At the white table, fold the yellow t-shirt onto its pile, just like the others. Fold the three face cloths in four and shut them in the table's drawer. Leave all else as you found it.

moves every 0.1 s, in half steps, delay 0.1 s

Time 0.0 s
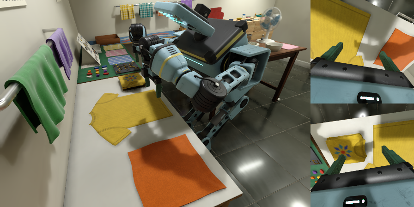C535 R469599513500600500545500411110e470579582 L491599418499600500545500411110e542576370

hold
B505499496
B518497485
B533494472
B543492464
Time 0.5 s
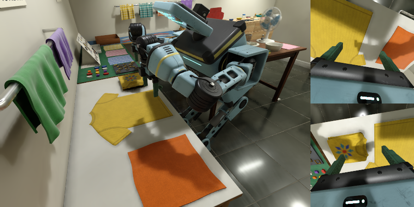C535 R464599516499600500541500409110e467578585 L482598421499600500542501409110e530576370

B543492465
B533494473
B516497486
hold
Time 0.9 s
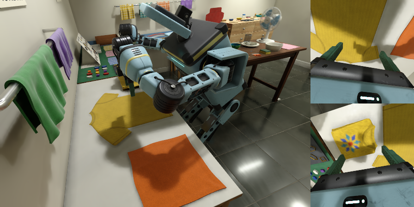C535 R450600522500600500534500406110e461579590 L461599426500600500534500406110e508576371

hold
hold
hold
hold
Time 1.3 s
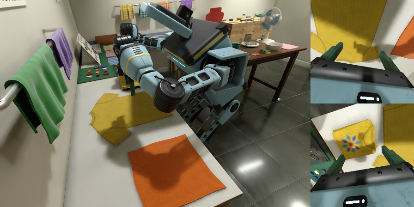C535 R451599522500600500534500406110e461579591 L462599426499600500534500406110e507576372

hold
hold
hold
R486502490500500500495e496492493 L506502518500500500496e497486505
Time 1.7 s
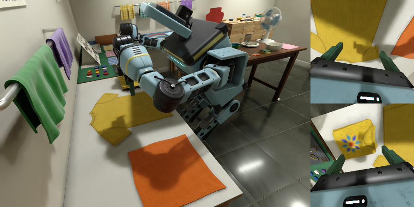C535 R451599522500600500533500406110e461579591 L462599426499600500534501406110e507576372

R474504479500500500490e491486486 L511506538500500500491e494476509
R469506474e490484483 L513508546e491474512
R467508474500500500494e490482483 L513510546500500500495e490472516
R465510473e490480483 L515510549e492468517
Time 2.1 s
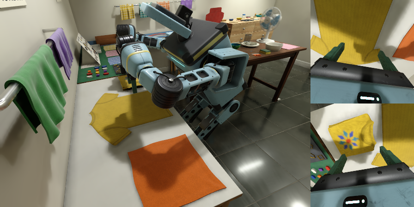C535 R446601518500600500533500406094e459576588 L464600434499600500534500406096e506573373

R463512473500500500494e490482481 L516512551500500500494e489466518
R463514473e489482479 L518516554e489466522
R462516470500500502493e489486479 L515518555500500498493e487472528
R460518470e486494472 L517520558
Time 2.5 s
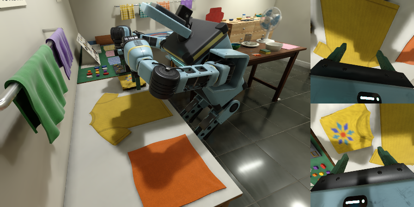C535 R438603512501600501533500406082e457572584 L468603445499600500534500406084e504566377

R459520467498500500492e485500470 L518522560500500500493
R459524467e485508470 L520524562
R458528469500500500492e484510465 L520530562502500500493
R460530470500498502500 L518530562
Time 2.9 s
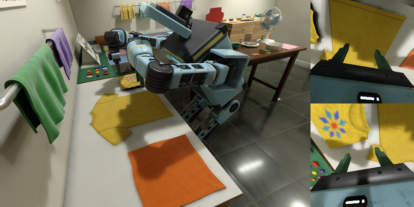C535 R429608505501600500533500406066e453572577 L472608458500600500534500406070e500564385

R462530468500498502493 L518530562500500500493
R464532471 L520534560
R465530473500500500496 L519534558500500500494
R467534474 L517534556
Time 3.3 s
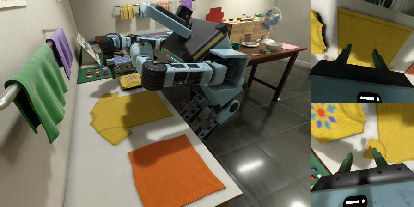C535 R421615499500600500534500406054e450574570 L476615471500600499534499406056e495567395

R469536474500500502496 L516534553502500500496
R472538479 L515536549
R474540481500500502497 L516538545500500500496
R478538482 L513538540
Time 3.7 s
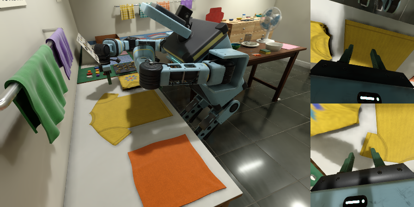C535 R415623494500600500534500406047e448578564 L480623482500600500534500406048e491571405

R479538483500500500497 L511538538500502500496
R481538483 L512536536
R483536486500500500497 L511536531500500500497
R484534488e499508487 L509536529
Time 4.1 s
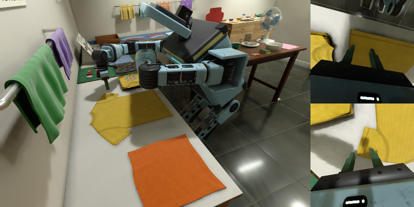C535 R410632490500600500534500406041e447583558 L483632491500600499534499406041e489576414

R486532488 L510532527
R493518494 L506520516
R499506498
L500500500
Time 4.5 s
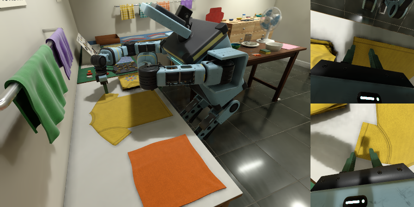C535 R408636489500600500534500406041e447584556 L484637495500600499534499406041e489579418

hold
R500502500
R498506500 L500504500
R499510498 L500510500502500500500
R499514496 L500516502
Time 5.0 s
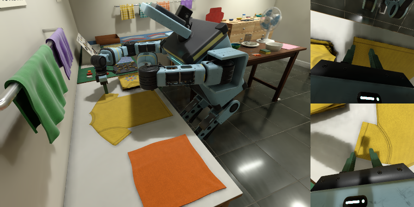C535 R408637489500600500534500406041e447584555 L484637495500600500534500406041e489579418

R497518495498502501500 L500516502
R497518495 L500514502
R499512498 L500512502
R499506498 L500508500500500498500
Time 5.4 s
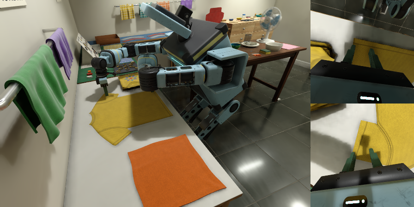C535 R407641488500600499534499406041e447586555 L484640495500600500534500406041e489581418

Le500496500
L500500500
hold
hold
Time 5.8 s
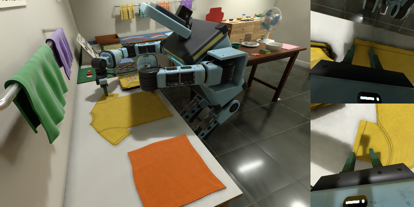C535 R407641487500600499534499406041e447586555 L484641495500600500534500406041e489581418

hold
R500502500 L500502500
R500504500 L500504500
R500506500 L500506500
R500508500 L500506500
R500508500 L500506500
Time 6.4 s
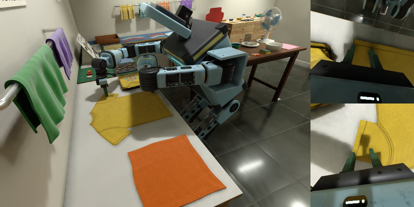C535 R407642487500600499534499406041e447586555 L484642495500600500534500406041e489581418

R500506500 L500506500
R500504500
hold
R500502500
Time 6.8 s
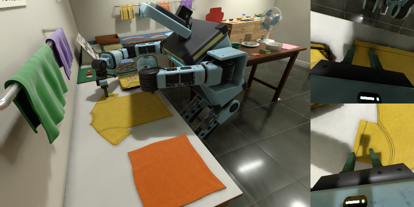C535 R407643487500600499534499406041e447587555 L484643495500600501534500406041e489582418

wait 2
L500502500
R500504500 L500504500
L500506500
R500506500 L500506500
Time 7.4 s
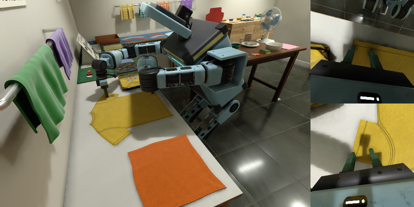C535 R407644487499600499534500406041e447587555 L484643495500600500534500406041e489582418

L500506500
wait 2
R500508500
R500508500500500500494 L500506500500500500494
R500506498 L500506498
R501506496500500498490 L501506496502500500490
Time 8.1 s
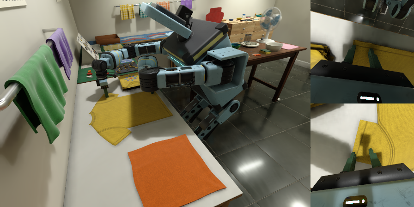C535 R407644487499600500533500406035e447587554 L484643495500600500534500406035e489582418

R501508496500500498496 L501506496502500500496
R501508494500500500490 L501506496500500500490
R503506495498500500497 L501506494500500500497
R503506495498500500497 L501506494500500500492
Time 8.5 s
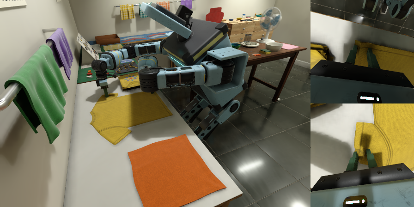C535 R408644487499600500533500406020e447587553 L485643494500600500534500406023e489582417

R501508496500500500503 L501506494
R501508496500500500496 L501506494500500500490
R501508496
R501508496500498500491 L501506496
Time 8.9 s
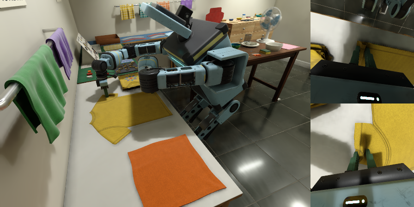C535 R408644486499600500533500406019e447587553 L485643493500600501534501406017e489582416

R501506494500498500496 L501506494
R501508494500500498497 L501506494500498498494
R501508496 L499506494
R503508497500500500497 L499506494500500500497
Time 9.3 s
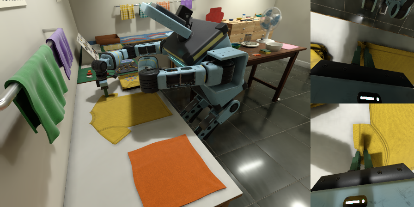C535 R408644485500600500534500406011e447587552 L485643493500600501534501406011e489582415

R503506497 L501506494
R501508494498500500497 L501506494500500500497
R501508494 L501506494
R501506494 L501506494
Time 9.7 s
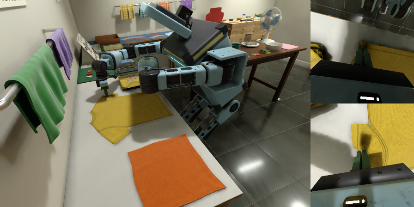C535 R408644484499600500534500406004e446588552 L486643492500600501534501406004e489582414

R503508495 L501506494
L501506494
R501506496500500500490 L501506496498500500490
R500506498
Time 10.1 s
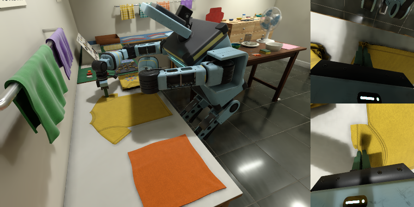C535 R409644484499600500533500406003e446588551 L486643491500600501534501406003e489582414

R500508498
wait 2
R500494498502498499500 L499500496504500499500
R503480497 L499494496508500502500
R502470490502498500500 L501488496510498502500
